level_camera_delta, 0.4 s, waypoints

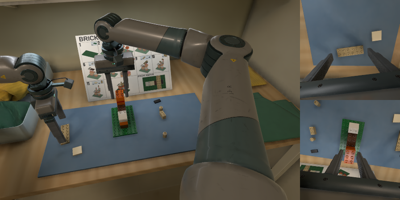R -123 457 543, -1 100 0, -98 0 -21, 44. L -339 533 439, 0 100 0, 34 0 -94, 112. Camera 585, 0 67 74, 100 1 0

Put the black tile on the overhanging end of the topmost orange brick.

R557475531500492500500 L500500500
